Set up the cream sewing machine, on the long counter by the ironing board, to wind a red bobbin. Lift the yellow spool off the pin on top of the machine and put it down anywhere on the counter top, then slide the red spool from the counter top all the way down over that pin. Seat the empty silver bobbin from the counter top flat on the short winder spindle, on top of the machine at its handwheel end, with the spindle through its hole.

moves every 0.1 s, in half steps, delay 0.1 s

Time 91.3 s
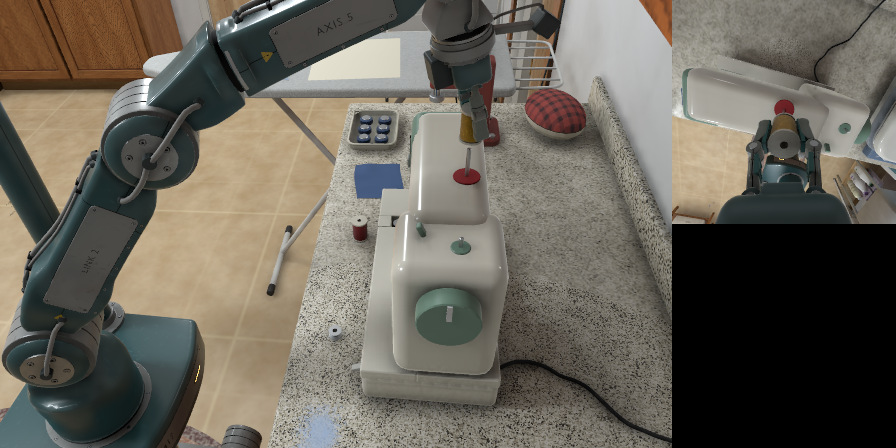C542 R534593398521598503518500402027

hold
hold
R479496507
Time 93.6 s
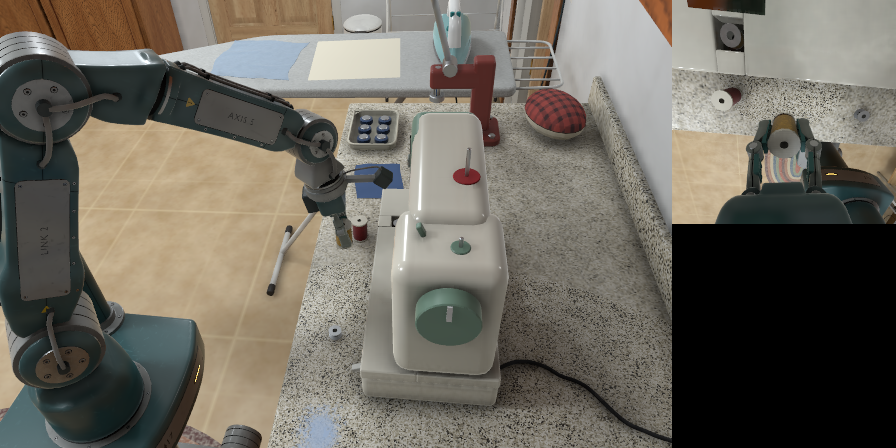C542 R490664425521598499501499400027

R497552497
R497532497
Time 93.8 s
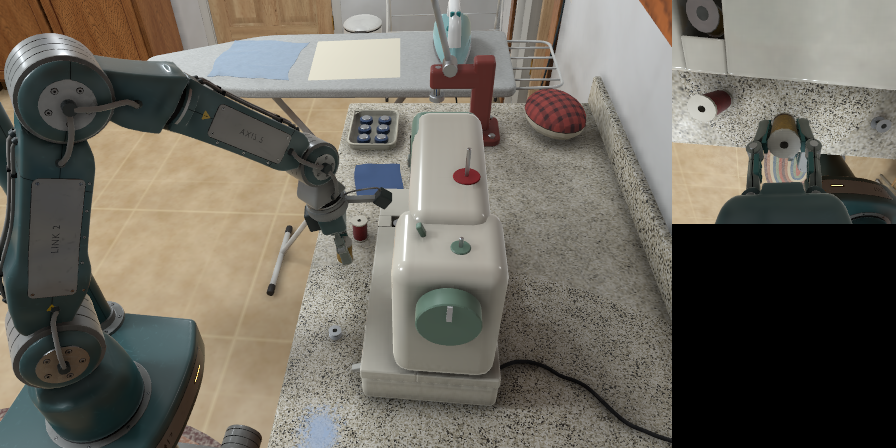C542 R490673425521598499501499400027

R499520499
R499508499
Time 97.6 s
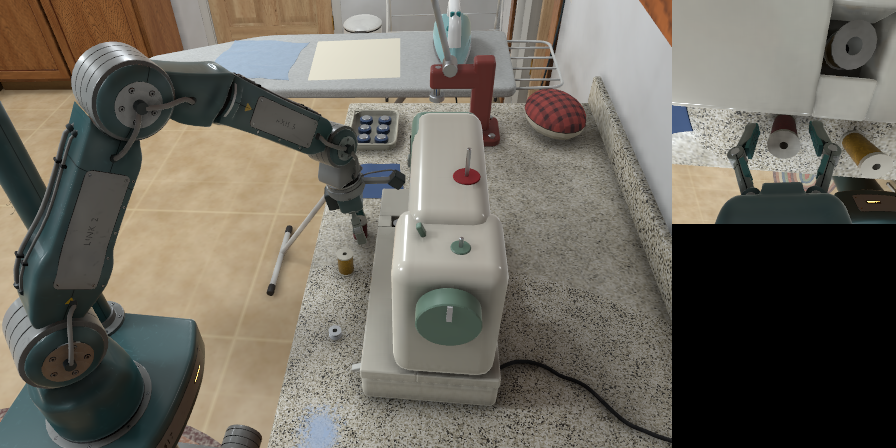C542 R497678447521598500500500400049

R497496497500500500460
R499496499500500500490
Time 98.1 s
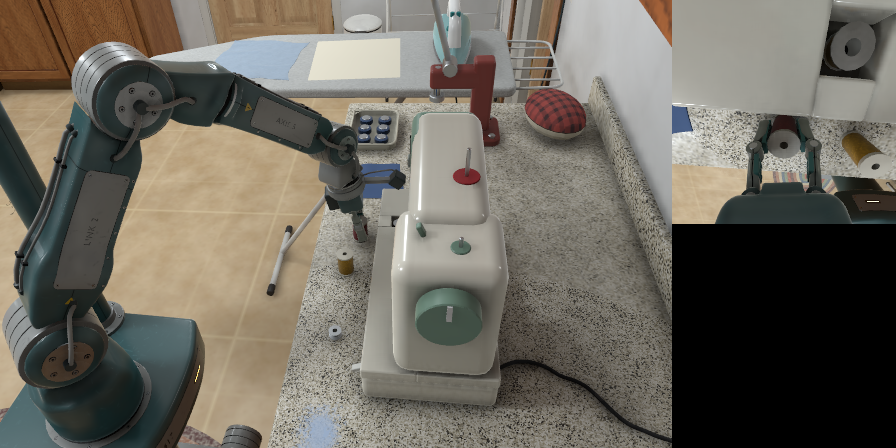C542 R497678447521598500500500400027

R497468500
R499452499
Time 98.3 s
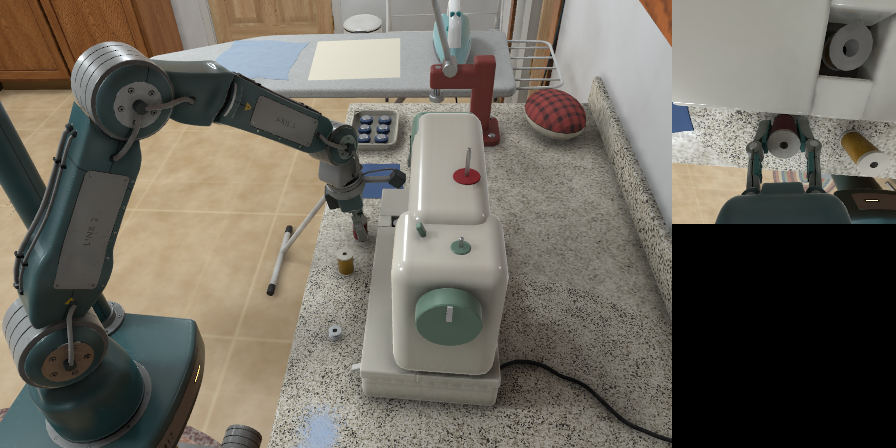C542 R497677447520598500500500400027

R497442497
R499448499
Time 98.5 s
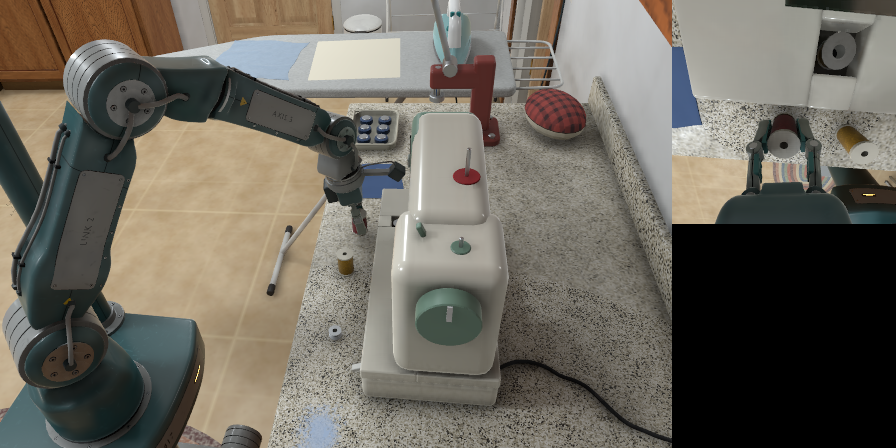C542 R497673447520598500500500400027

R499462499
R499480499
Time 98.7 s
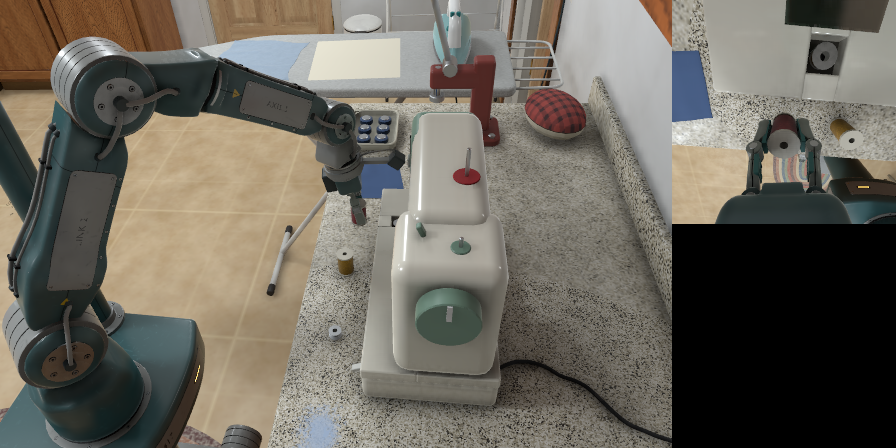C542 R497667447521598500500500400027

hold
hold
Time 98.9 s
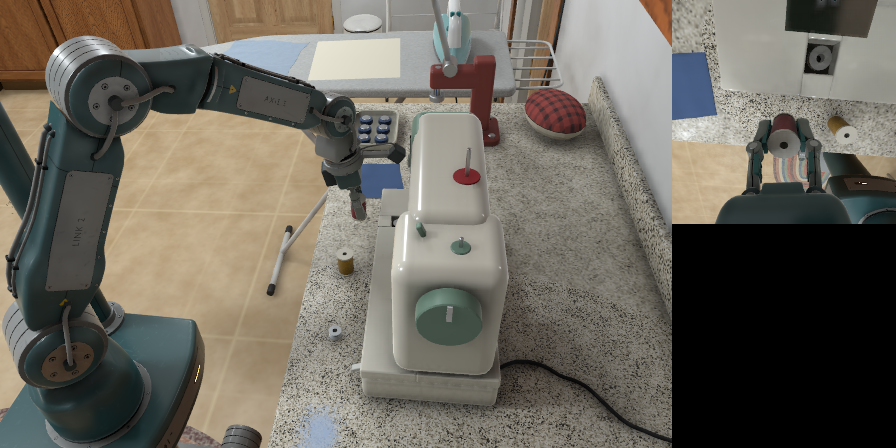C542 R497665447520598500500500400027

R499476493501498499500
R501454487
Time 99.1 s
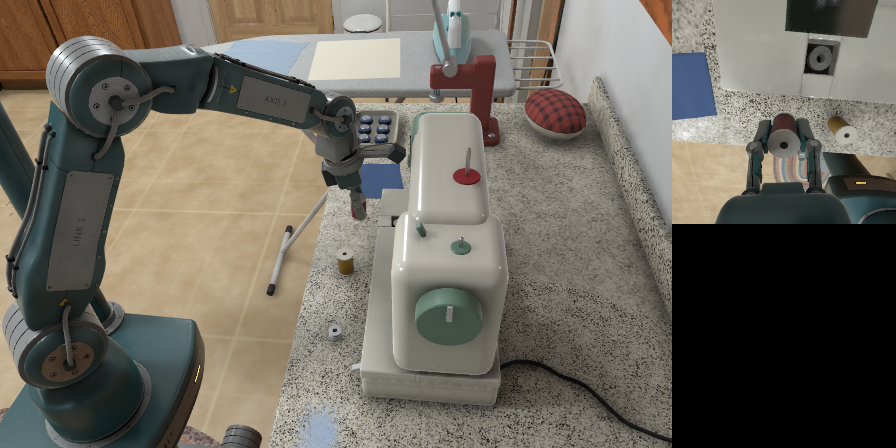C542 R497665447520598500500500400027

R506428480500498500500
R507408473500496500500
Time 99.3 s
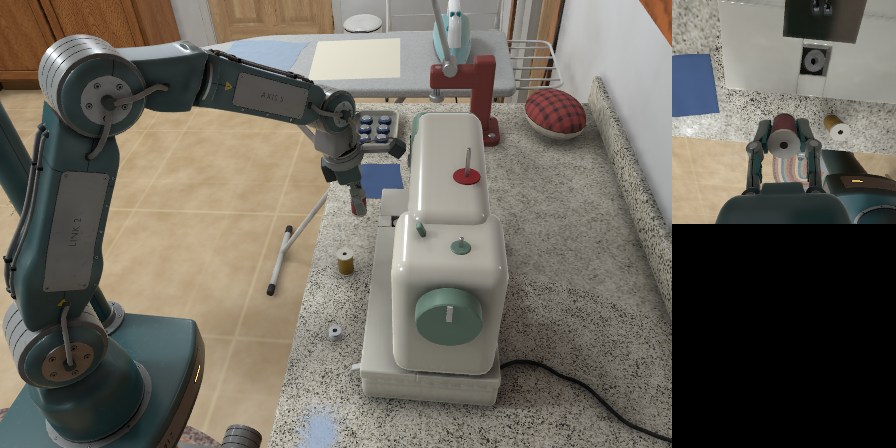C542 R497660446521598501501501400027

R507398470500496500500
R509398472500496500500
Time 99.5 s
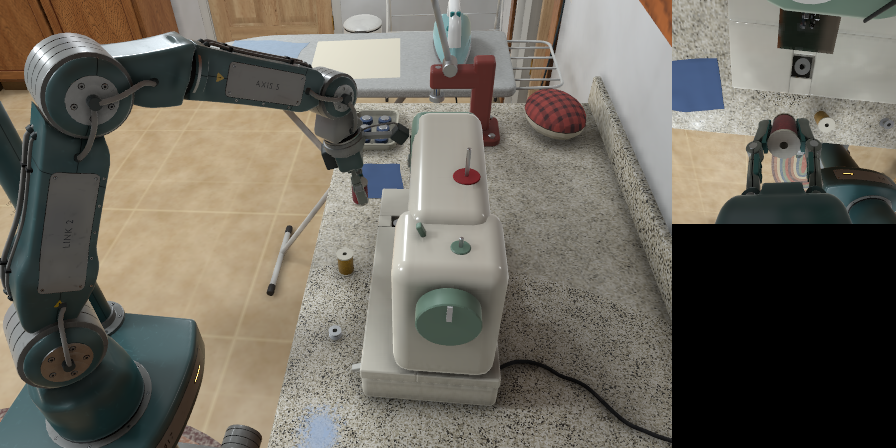C542 R498651443521598501502501400027

R509398472500496500500
R509396472499496499500
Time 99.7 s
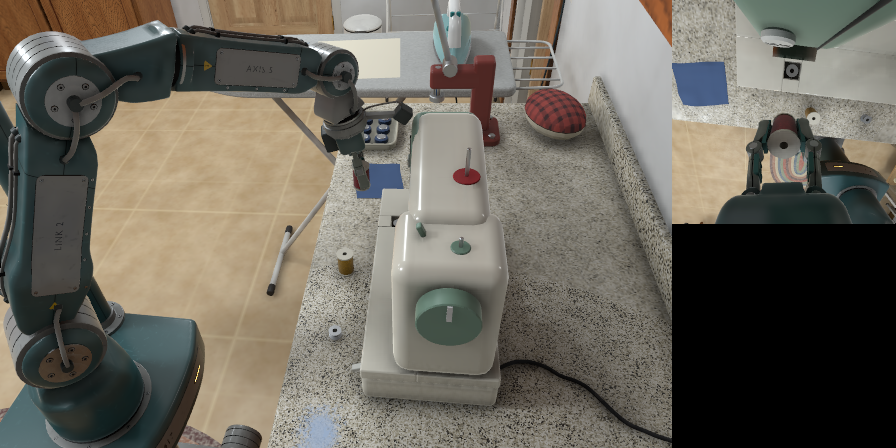C542 R499640440521598501504501400027

R509396472499496499500
R510398470499496501500
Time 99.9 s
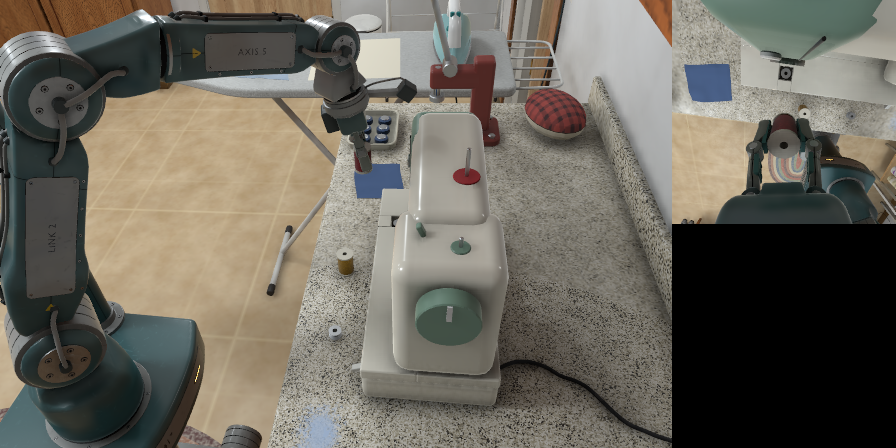C542 R500628437521598502505501400027

R514400466500496500500
R520406460500496500500
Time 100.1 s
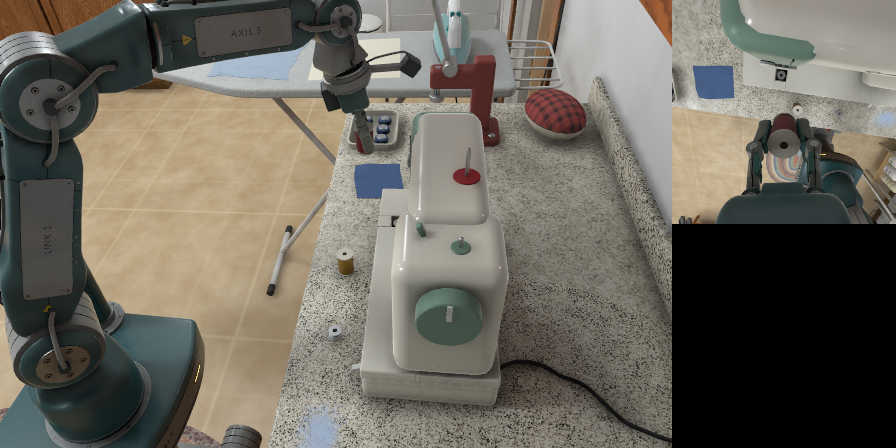C542 R502617434521598502507500400027

R531414452500494500500
R542424443500494500500
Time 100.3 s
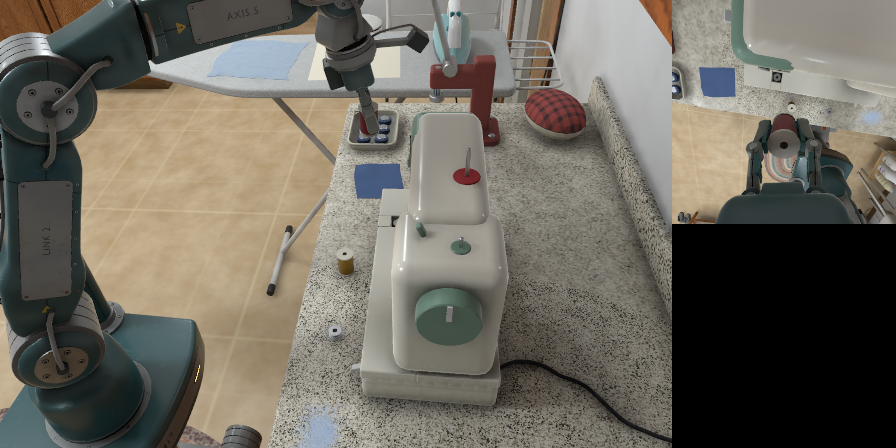C542 R503609431521598502508500400027

R554438435500494500500
R562454429500494500500
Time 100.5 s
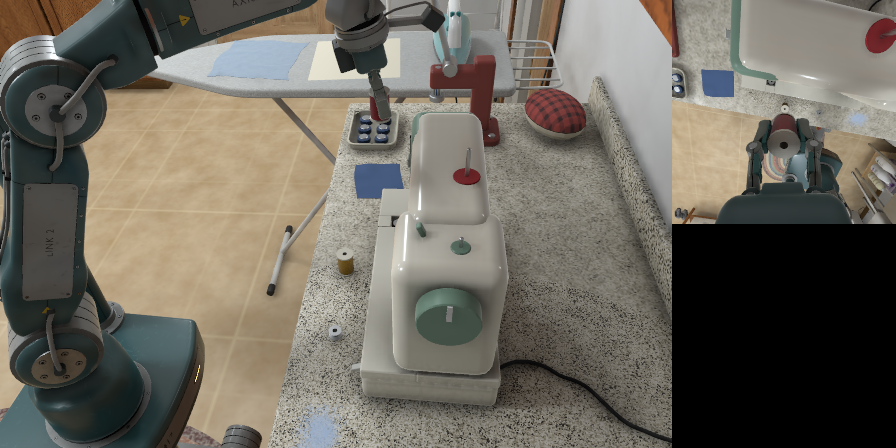C542 R508598424521598503511500401027

R568470427499494499500
R571484427499494499500
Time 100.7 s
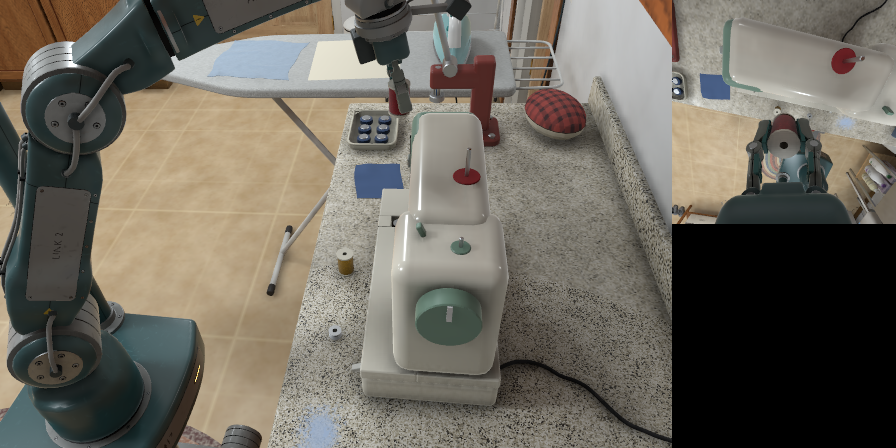C542 R513594418520598503513501401027

R571496429
R565506435500496500500
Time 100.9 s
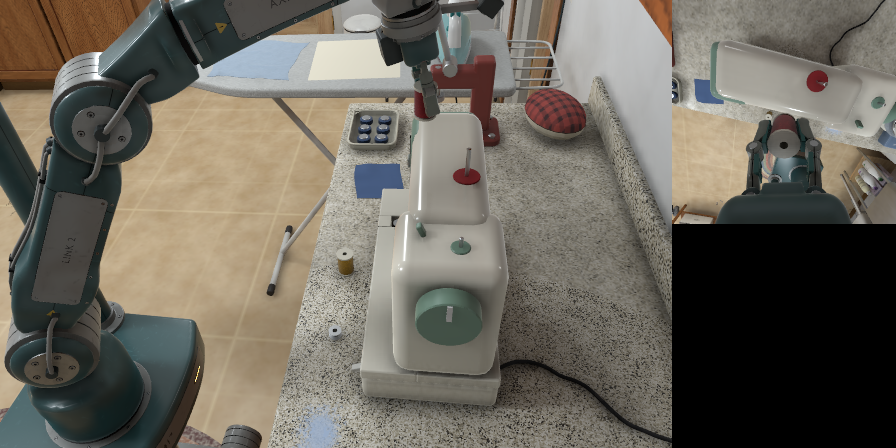C542 R523591408520598503516500401027

R544516453
R523520475
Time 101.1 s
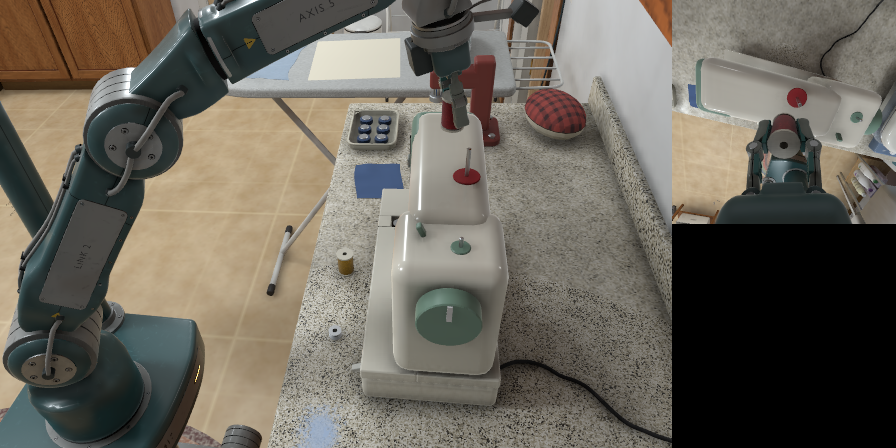C542 R530592401520598504517500401027

R504510490
R499502496
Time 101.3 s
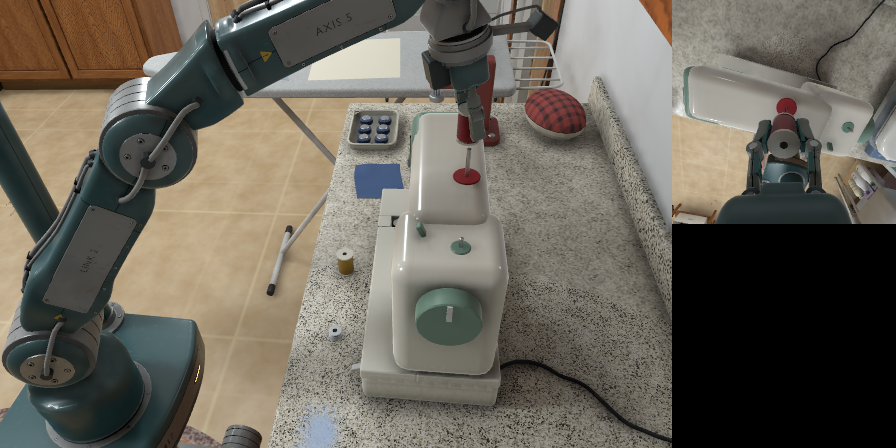C542 R534595399520598504518500402027

hold
hold
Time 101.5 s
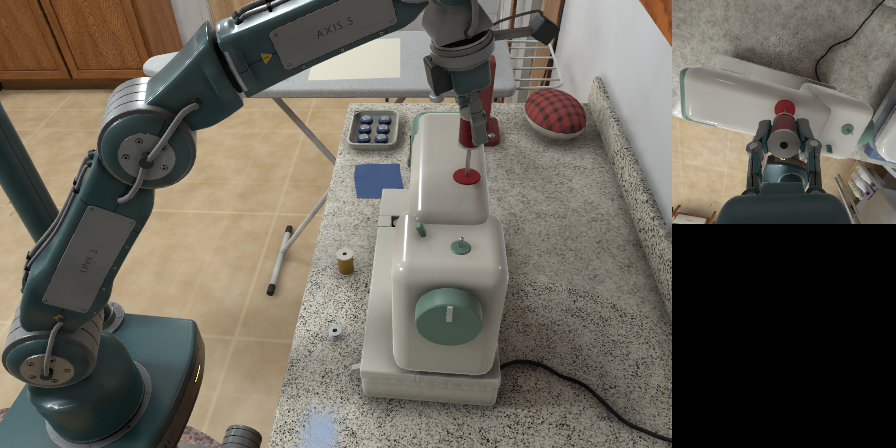C542 R534595398520598504517500402027

hold
R499500499
R499502499
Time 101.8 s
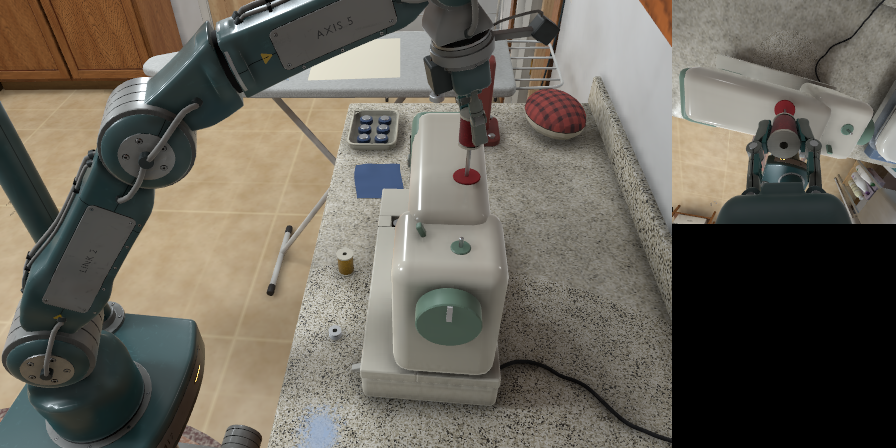C542 R534595398520598504517500402027

R496506499
R496506499
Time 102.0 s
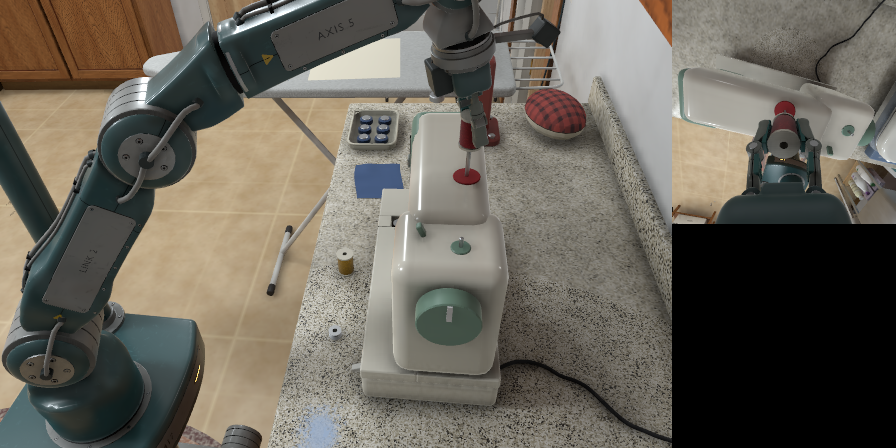C542 R534596398520598504517500402027

R497508497
R497508497
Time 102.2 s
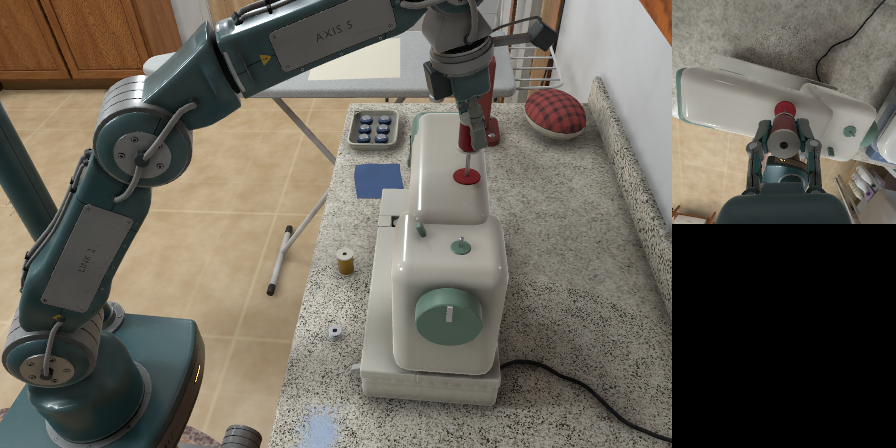C542 R534597398520598504517500402027

R497508497
R497508497
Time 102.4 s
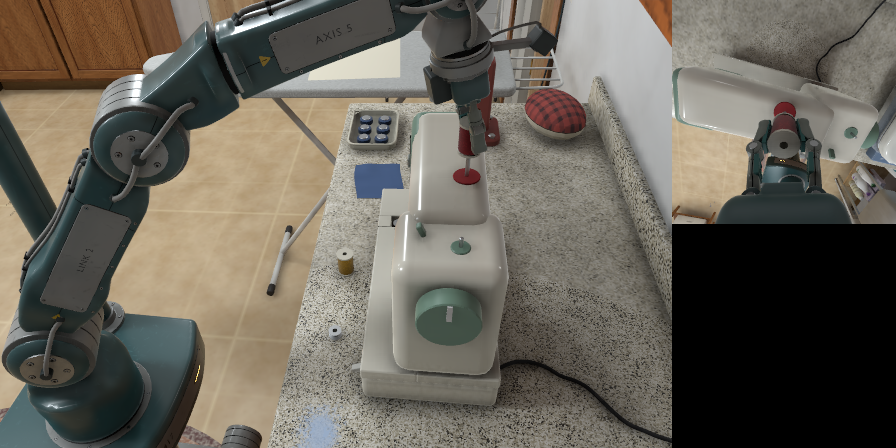C542 R534599398520598504517500402027

R496508499
R496506499
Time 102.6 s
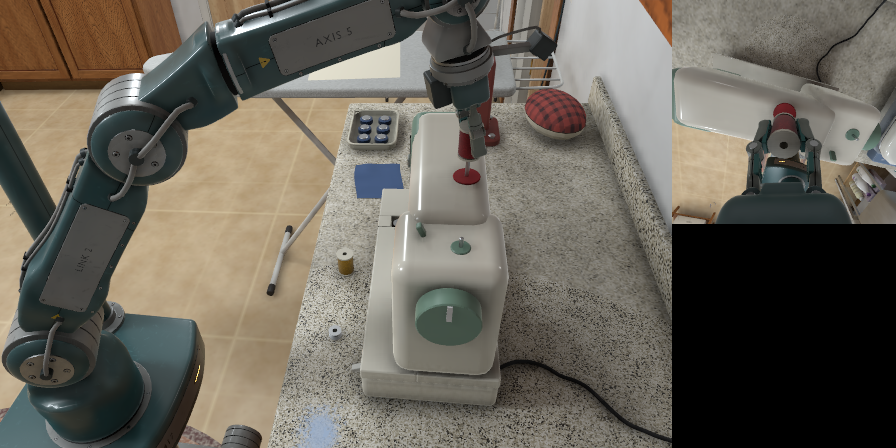C542 R534600398520598504517500402027

R499506499
R497508497
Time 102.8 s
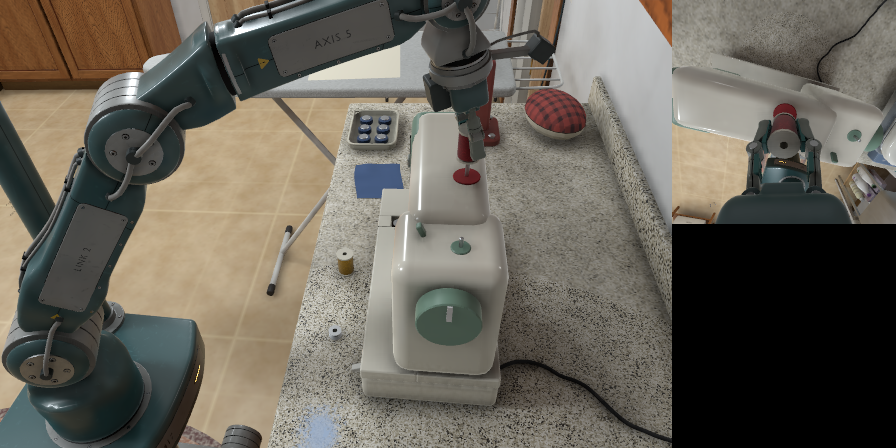C542 R534601398520598504517500402027

R497508497
R496506499
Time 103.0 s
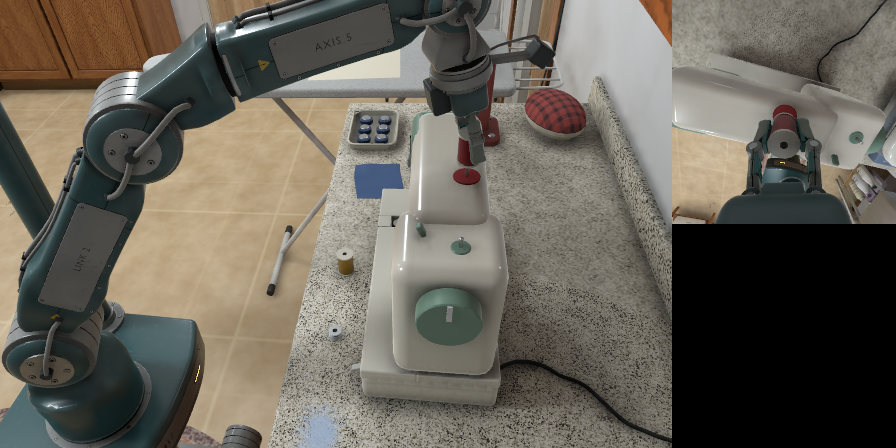C542 R534602398520598504517500402027

R496508499
R497506497
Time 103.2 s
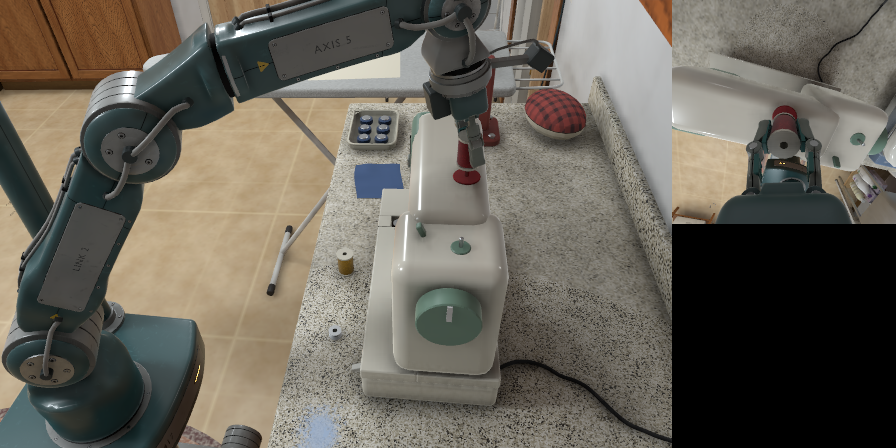C542 R534604398520598504517500402027

R497508497
R499508499
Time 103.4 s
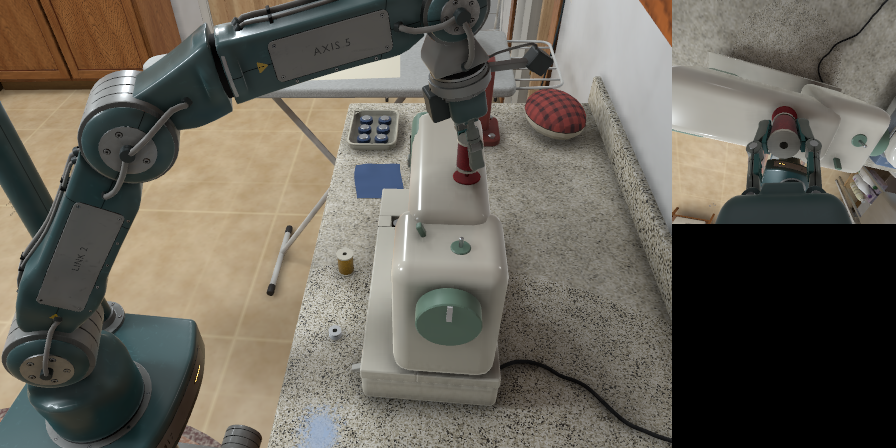C542 R534605398520598504517500402027

R499506499
R496508499
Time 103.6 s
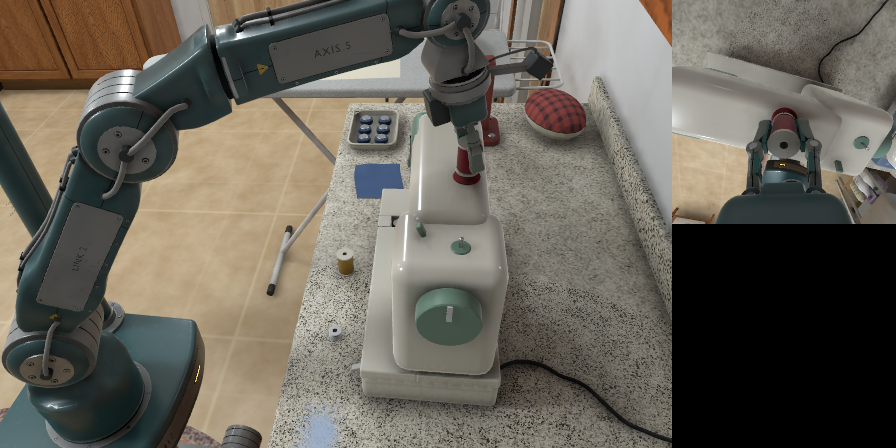C542 R534606398520598504517500402027

R496508499
R497504497
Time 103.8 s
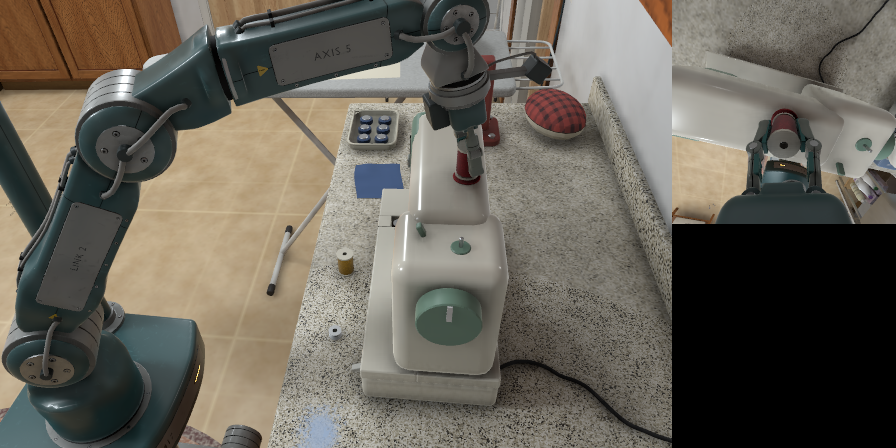C542 R534607398520598504517500402027

R497500497
hold
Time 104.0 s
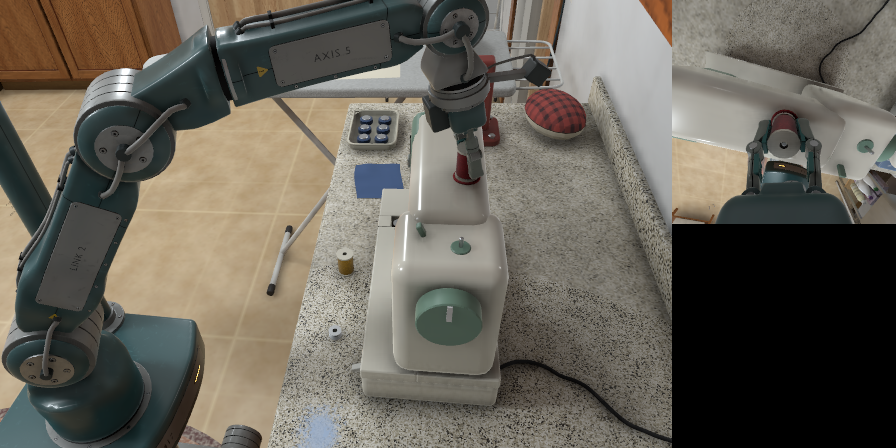C542 R534608398520598504518500402027

hold
R497498497500500500522
hold
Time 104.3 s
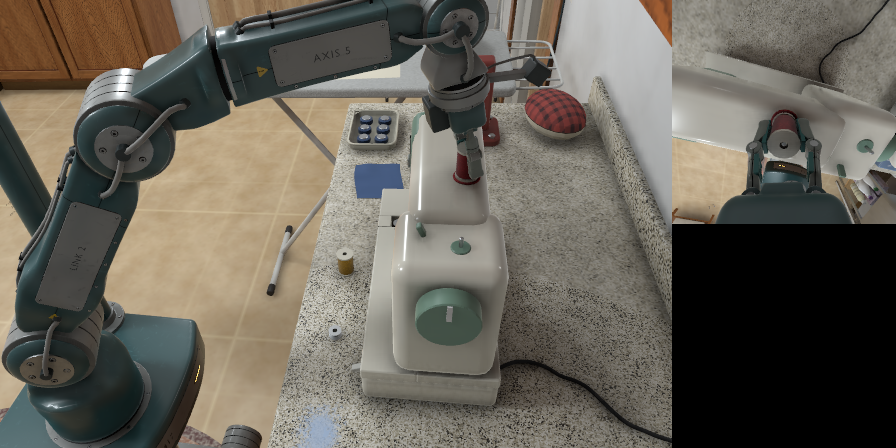C542 R534608398520598504518500402027

hold
hold
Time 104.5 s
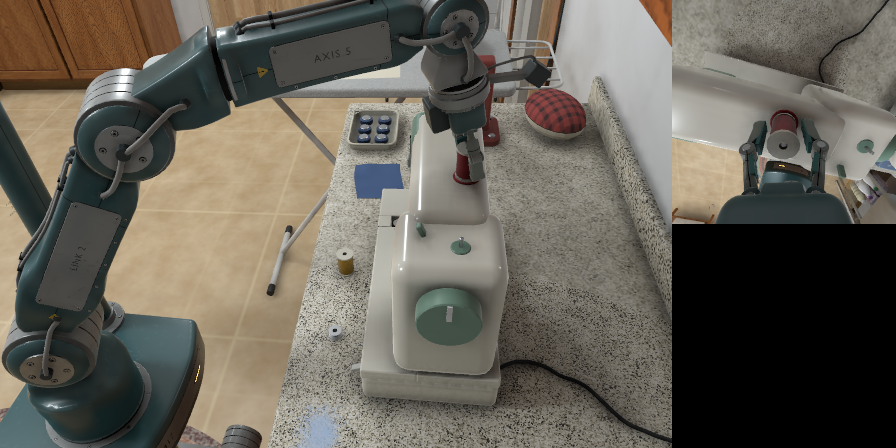C542 R534608398520598504518500402038

hold
hold
R489488497
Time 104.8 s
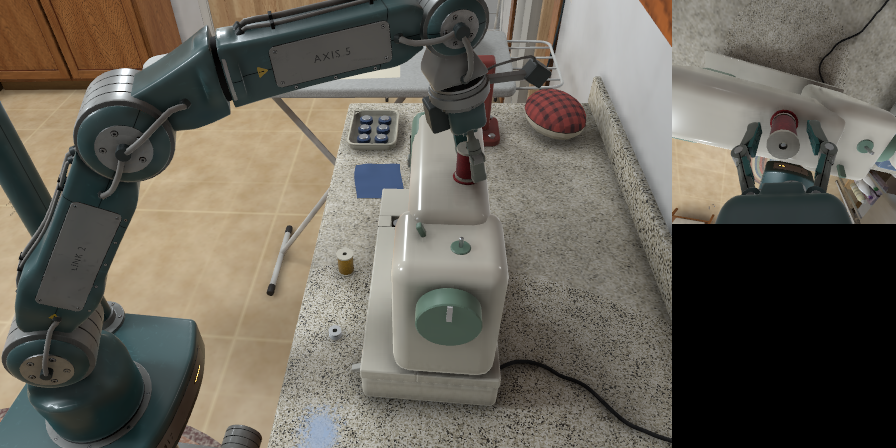C542 R534608398520598504518500402050

R475474494
R451464493
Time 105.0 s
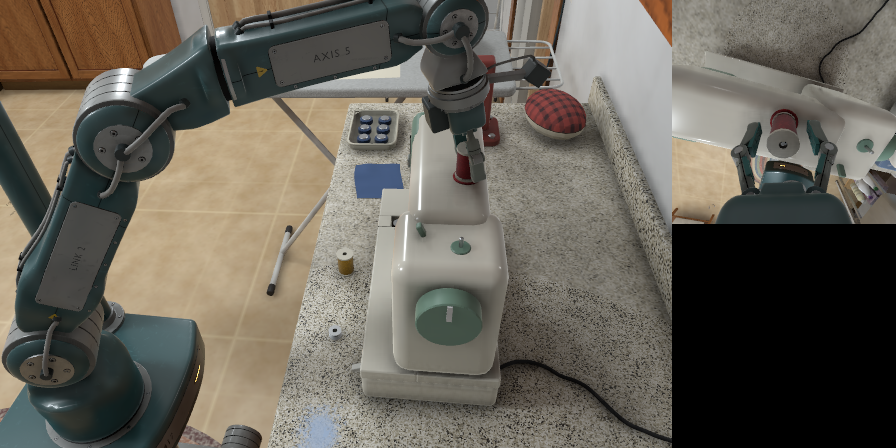C542 R533607398520598504517500402050

R424466491500502500500
R404478489500504503500
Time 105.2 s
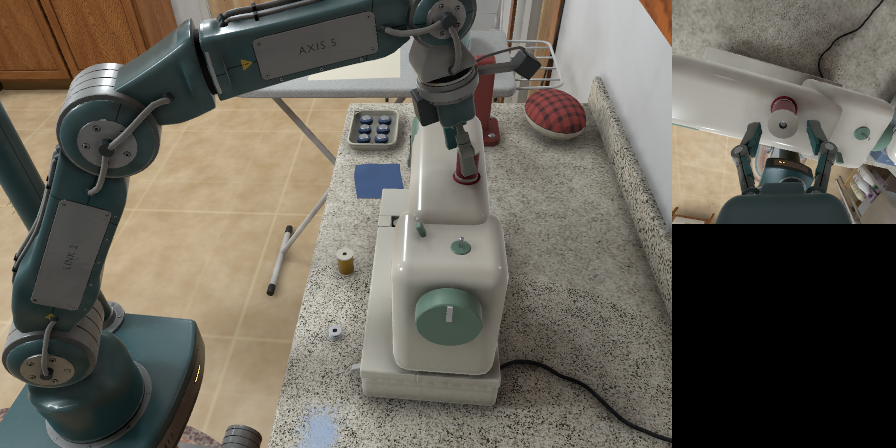C542 R530605398520598504517500402050

R395500489500506506500
R397524490500508508490
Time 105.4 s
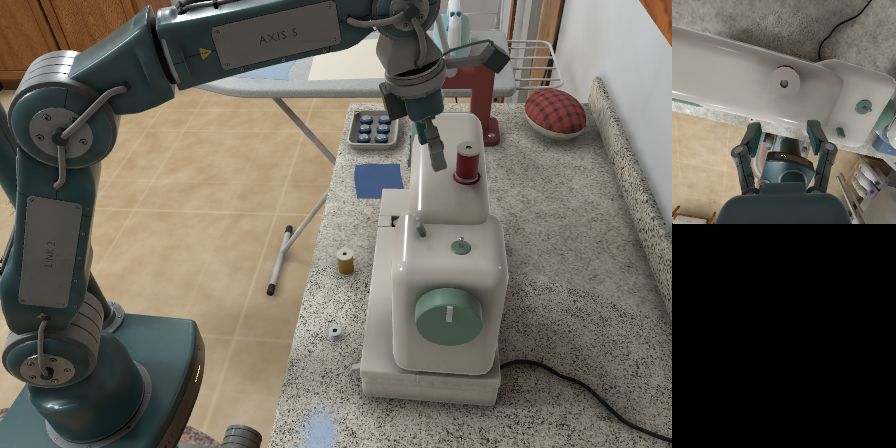C542 R518602396520598503516500401050

R404544489500508508500
R417562487500508508500
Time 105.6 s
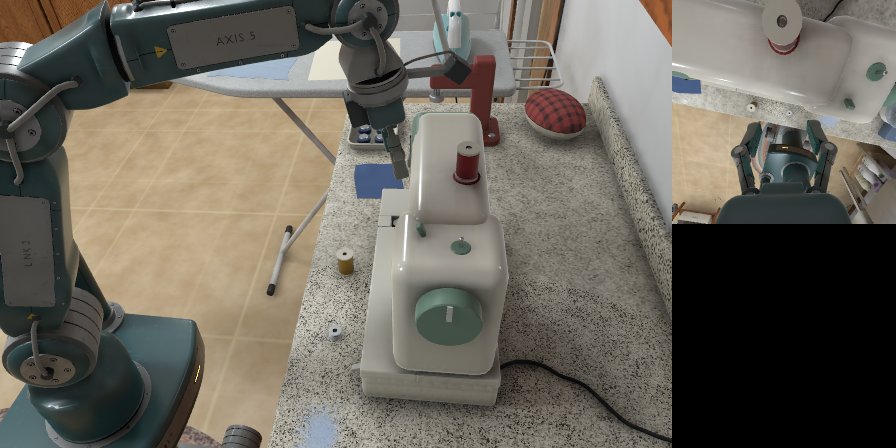C542 R507604395517598503513501401047

R429578486500510508500
R446588486500510508500
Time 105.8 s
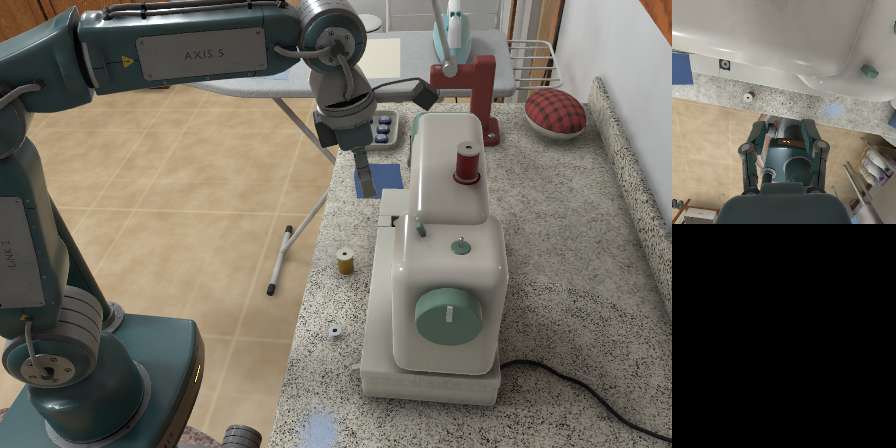C542 R498611394515599502510501401040

R460594486499508507500
R469600486499508507500
